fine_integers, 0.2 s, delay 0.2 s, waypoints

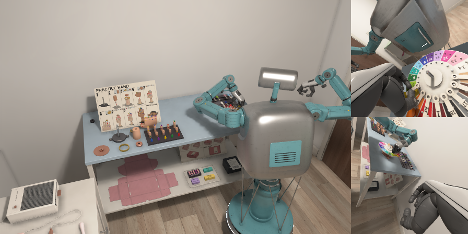R 401 -351 166, 0 0 -100, 67 74 0, 8, tips 17 31 106, 18 63 108, 6 43 74. L 458 95 65, 1 -2 -100, 72 70 0, 0, tips 18 -35 106, 19 -54 108, 6 -44 68. Base. Camera -1197 705 1221, 81 -8 -58, -11 -99 -2
40059,-35101,16562,-11325,-29278,5,761,1735,3081,10647,1788,6348,10818,640,4335,7384,45840,9472,6499,12111,28773,-172,0,1761,-3483,10640,1881,-5358,10821,640,-4401,6835,0,0,0

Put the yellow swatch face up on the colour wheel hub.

40043,-35149,16531,-11091,-29367,-1,758,1734,3074,10648,1785,6340,10809,639,4342,7403,46241,9740,6342,11982,28843,-138,48,1766,-3680,10501,1869,-5188,10684,631,-4398,6821,10,-18,-1
